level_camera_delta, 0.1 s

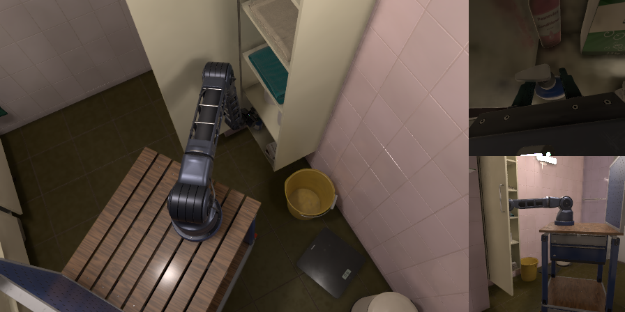R 66 1920 1091, 57 64 51, 66 0 -75, 46. Camera 2316, -3 92 40, 100 3 0

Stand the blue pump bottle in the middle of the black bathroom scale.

R500500500500500500493
